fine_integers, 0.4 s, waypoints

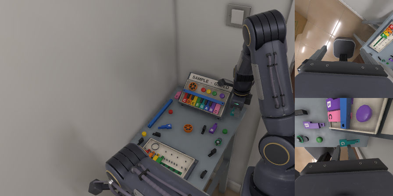R 129 -524 49, 0 0 -100, -37 -93 0, 22. L 444 38 264, 0 0 -100, 0 -100 0, 110. Base. Camera 324 285 901, 18 -71 -68, -98 -13 -12
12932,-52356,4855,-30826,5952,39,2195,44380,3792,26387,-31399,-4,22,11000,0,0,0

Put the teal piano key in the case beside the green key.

23394,-42483,6245,-30753,6421,-22,1386,44388,3793,26385,-31413,-3,6,11000,-5,-4,3
